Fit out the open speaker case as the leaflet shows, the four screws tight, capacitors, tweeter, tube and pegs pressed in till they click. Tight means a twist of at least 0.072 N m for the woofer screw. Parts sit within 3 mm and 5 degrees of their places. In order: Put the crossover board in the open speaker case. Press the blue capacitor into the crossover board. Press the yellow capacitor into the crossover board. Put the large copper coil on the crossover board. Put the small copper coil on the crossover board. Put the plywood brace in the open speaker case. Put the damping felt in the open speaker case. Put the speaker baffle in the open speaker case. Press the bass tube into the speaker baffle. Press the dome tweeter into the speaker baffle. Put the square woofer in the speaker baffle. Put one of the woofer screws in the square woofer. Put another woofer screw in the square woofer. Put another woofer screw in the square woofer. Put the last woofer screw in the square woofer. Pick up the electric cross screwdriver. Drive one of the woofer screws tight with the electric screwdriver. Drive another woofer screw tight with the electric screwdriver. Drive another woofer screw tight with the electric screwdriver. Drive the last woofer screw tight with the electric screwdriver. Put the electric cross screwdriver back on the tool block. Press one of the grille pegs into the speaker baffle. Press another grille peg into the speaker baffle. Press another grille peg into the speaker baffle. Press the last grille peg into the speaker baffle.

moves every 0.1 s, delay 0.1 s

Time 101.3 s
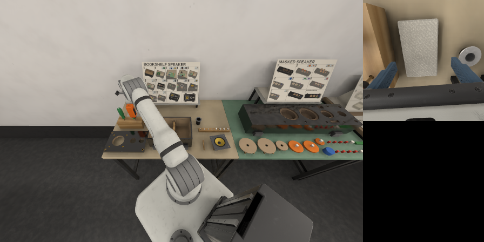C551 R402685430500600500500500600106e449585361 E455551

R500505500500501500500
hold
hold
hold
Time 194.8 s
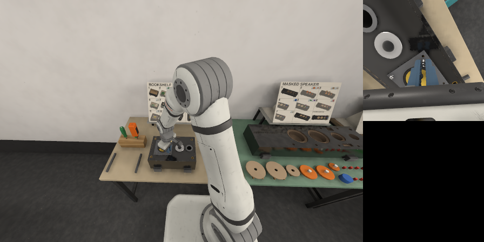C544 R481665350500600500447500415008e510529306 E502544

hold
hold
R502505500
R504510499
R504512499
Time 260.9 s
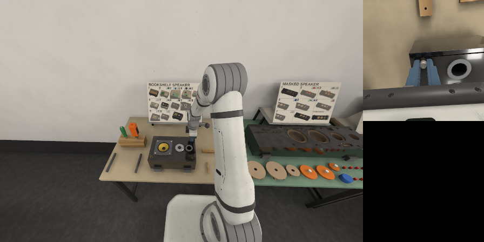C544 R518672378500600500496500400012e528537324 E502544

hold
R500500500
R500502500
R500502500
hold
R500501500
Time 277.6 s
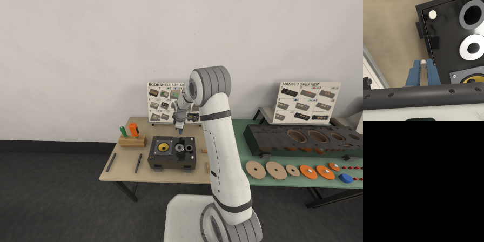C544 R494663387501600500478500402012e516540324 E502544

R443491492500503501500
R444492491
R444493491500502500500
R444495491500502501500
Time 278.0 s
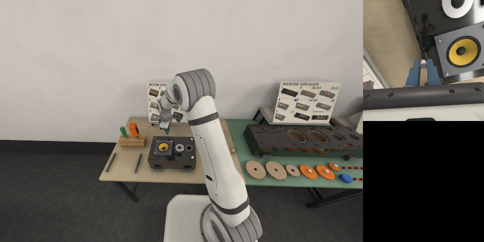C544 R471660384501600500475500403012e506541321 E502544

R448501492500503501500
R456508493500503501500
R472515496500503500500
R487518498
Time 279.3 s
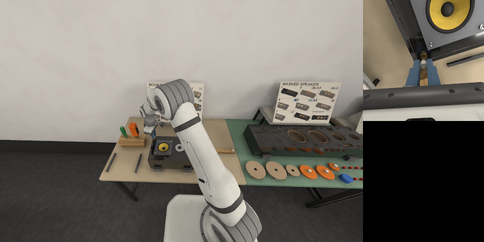C544 R454669380500600500470500404012e495549323 E502544

R503511499
hold
R500504500
hold
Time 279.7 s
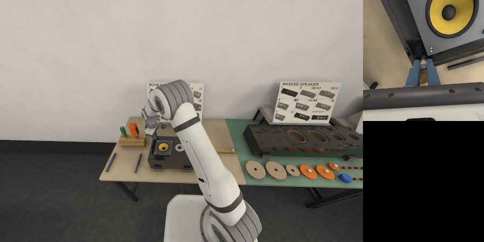C544 R454670380500600500470500404012e494549324 E502544

hold
R500505500
R500508500
R500509500
R500509500
R500508500
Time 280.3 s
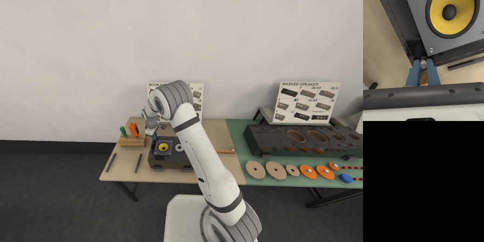C544 R454672381500600500470500404012e494550324 E502544

hold
R500501500
R500497500
R500496500
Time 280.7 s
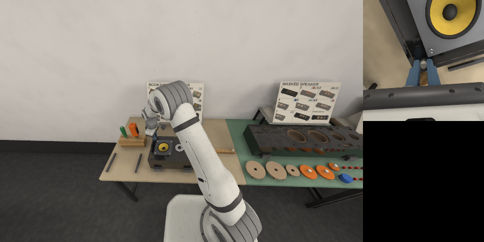C544 R454672380500600500470500404012e494550324 E502544

hold
hold
R500499500
R500502500
hold
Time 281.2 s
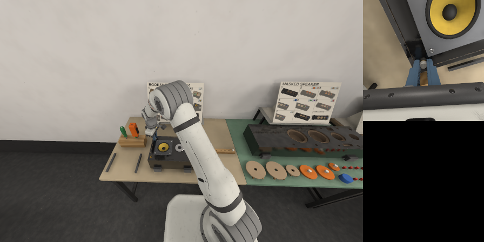C544 R454672380500600500470500404012e494550324 E502544

hold
R500501500
R500500500500500500514
hold
R500499500
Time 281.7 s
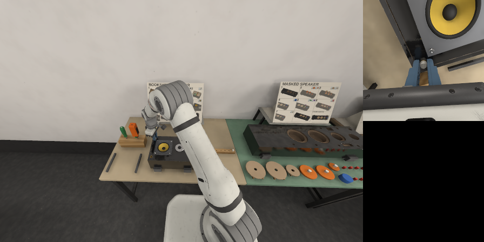C544 R454672380500600500470500404023e494550324 E502544

hold
hold
hold
R500490500
R502480500500501500500
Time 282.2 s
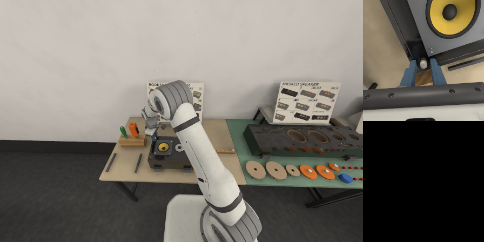C544 R454671380500600500470500404026e495549324 E502544

R509474501500503500500
R519476502500505500500
R534484505500506500500
R549493507500506500500
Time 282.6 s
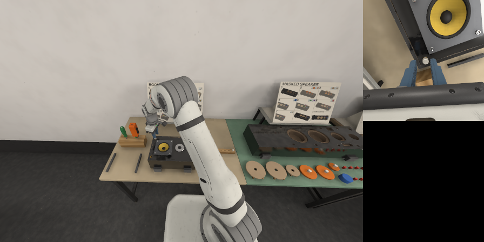C544 R459662381500600500466500406026e501543321 E502544

R557501508499505500500
R559505509500504500500
R558507509500505500500
R558508509500505500500
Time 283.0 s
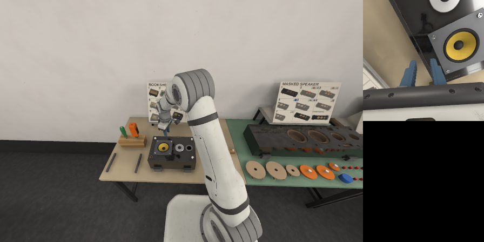C544 R481662384500600500460500408026e512540323 E502544

R559509509500506499500
R559509508500506499500
R559509506500506499500
R559509504500505500500
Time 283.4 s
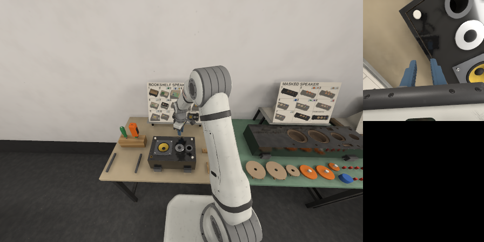C544 R505666388500600500452500412026e523539326 E502544

R559509501500505500500
R559509499500506499500
R559508496500506499500
R559509493500506499500
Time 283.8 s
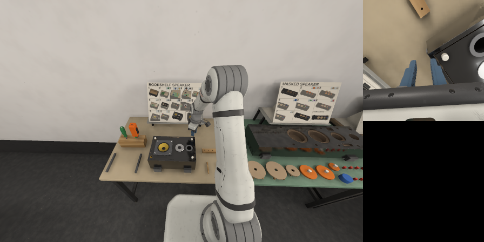C544 R528670388500600500446500416026e535540328 E502544

R558509491500505500500
R558509488500505499500
R557509486500506499500
R557509485500506499500
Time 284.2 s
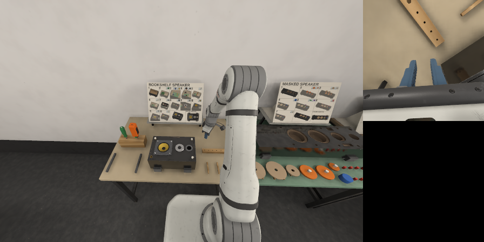C544 R552673384500600500440500420026e548540328 E502544

R557509485500505500500
R557509485500505500500
R557511484500505499500
R556513485500505499500
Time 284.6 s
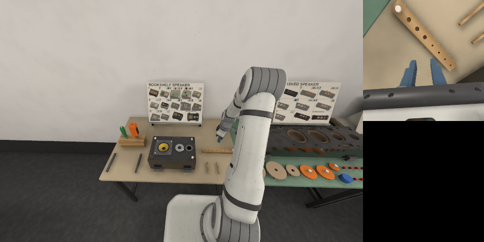C544 R574677378499600500434499425026e561542327 E502544

R553518486500505499500
R546522487500506499500
R530525491500505499500
R515523496500504500500
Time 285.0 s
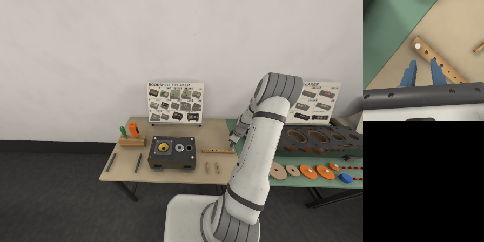C544 R594685372500600500428500430026e573548328 E502544

R504515499
hold
hold
hold
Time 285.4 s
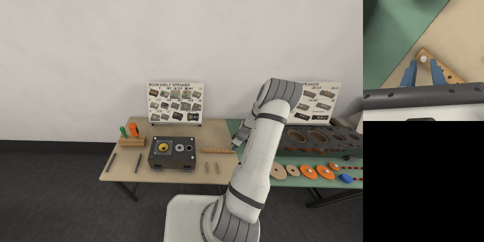C544 R596690372499600500426500432026e575551330 E502544

hold
R499509501
R499517501
R499520501
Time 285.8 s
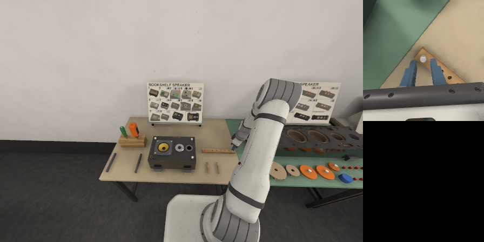C544 R596693372500600500427499432026e576553332 E502544

R500516501
R500509500
R500504500
hold
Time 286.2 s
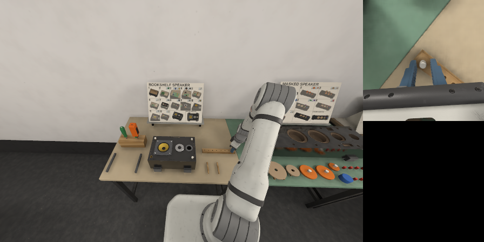C544 R596698372500600500427500432026e576556334 E502544

R500500500500500500474
hold
hold
hold
hold
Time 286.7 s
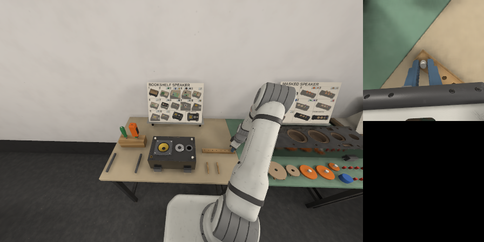C544 R596698372500600500427500432013e577556334 E502544

hold
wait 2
R500489499
R499478499
R495464498500495500500
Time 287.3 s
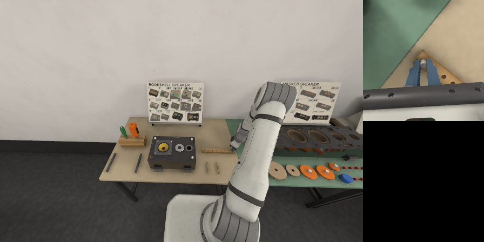C544 R596694372500600500427500432012e575553332 E502544

R487456497500490500500
R475455496500488500500
R463460493500488500500
R454471491499488500500
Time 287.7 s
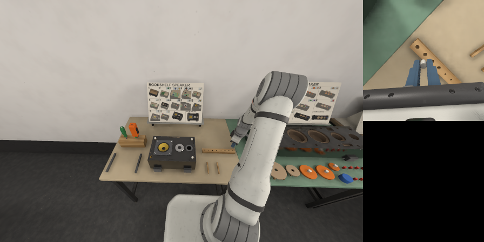C544 R585675370500600500439500421012e566540323 E502544

R448479490500489500500
R445487490500490500500
R444490490500490501500
R444493489499490501500
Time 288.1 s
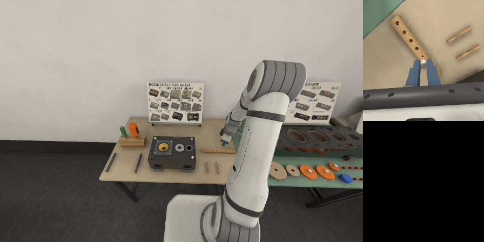C544 R566670367501600500449501414012e553533318 E502544

R443493489500490501500
R443494489500490500500
R443493490500490501500
R443493490500490501500
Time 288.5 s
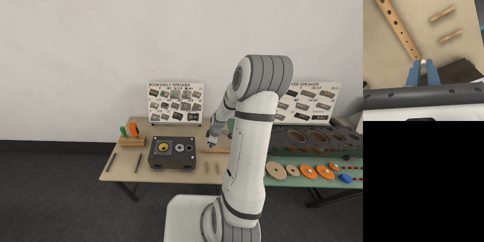C544 R540667362500600500464500407012e541529314 E502544

R443494489500490501500
R443494489500490501500
R443493490499490501500
R443493490499490501500
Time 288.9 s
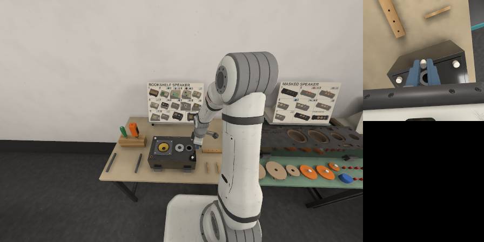C544 R521665358500600500476500403012e530527309 E502544

R443493490500490501500
R443493489500491501500
R443493490500491501500
R442493490500490500500
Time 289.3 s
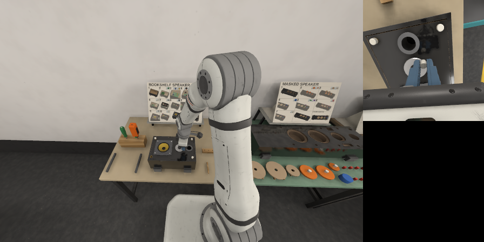C544 R498662354500600500489500401012e519526305 E502544

R442494490500490500500
R442493490500491501500
R443494490499491501500
R443496490499491501500
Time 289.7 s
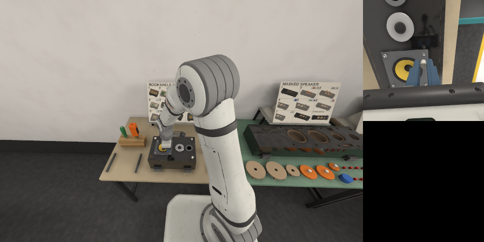C544 R475660349501600500502500400012e509528302 E502544

R443499490500491501500
R448504490500491501500
R456510491500489501500
R471517495500490500500
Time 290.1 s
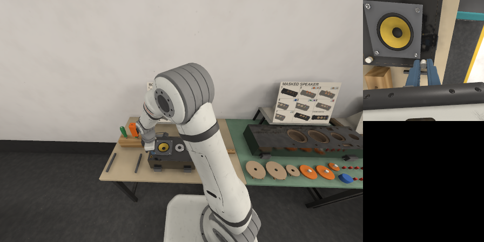C544 R454661345500600500516500401012e498532302 E502544

R486519498500493500500
R496513500
R500505500500499501500
R500500500
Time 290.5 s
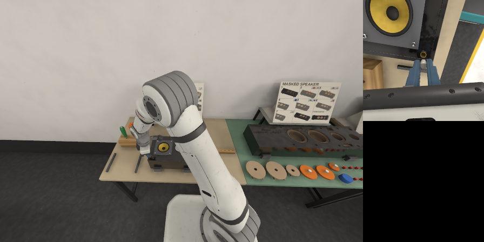C544 R451666345500600500522500402012e494535304 E502544

hold
hold
R504505501
R507510502
R507513502
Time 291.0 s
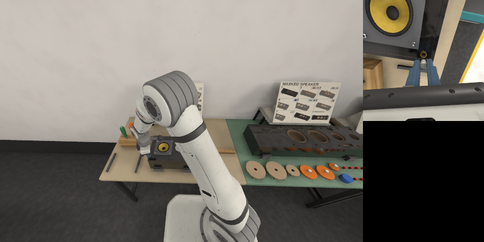C544 R452668345500600500522500402012e494536305 E502544

R503511501
hold
R500504500
hold
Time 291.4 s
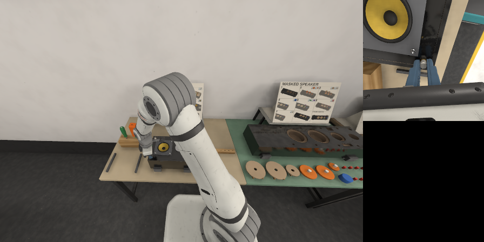C544 R453670345500600500522500402012e493537306 E502544

hold
hold
R500505500
R500508500
R500509500
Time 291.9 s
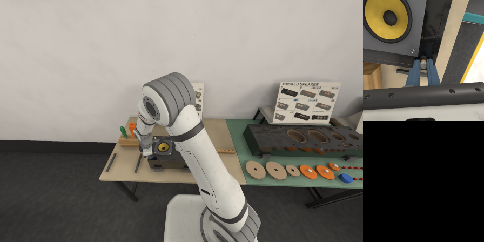C544 R453671346500600500522500402012e493537307 E502544

R500509500
R500506500
hold
R500502500
R500498500
